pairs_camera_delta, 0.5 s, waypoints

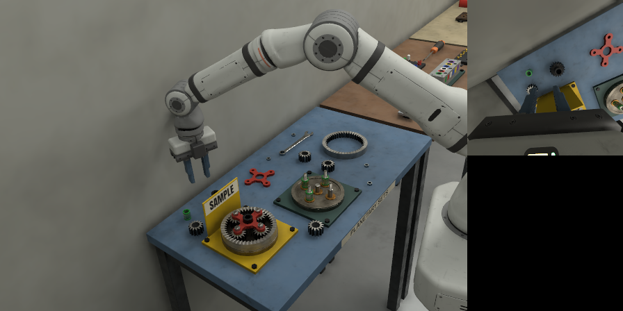R -90 51 1193, 12 83 54, 89 -34 32, 32. Base. Camera 814, -11 -83 -54

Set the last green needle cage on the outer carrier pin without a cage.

position x=-42 y=+74 z=+37 rotation rx=-0.5 ry=-4.4 rz=-2.3 | base forward=+0 left=+0 turn_left=+0.0
